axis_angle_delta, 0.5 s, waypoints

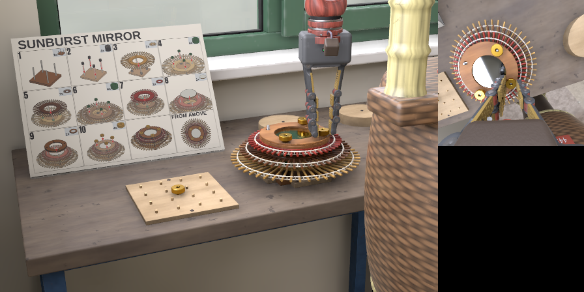R 416 97 107, 0 0 -100, -23 -97 0, 23. Camera -647 569 474, 92 -23 -33, -25 -97 -3

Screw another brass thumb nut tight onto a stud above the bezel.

position: 0.0 -0.1 0.1; rotation: -0.01 0.02 1.00 8.6; gripper: 3.8
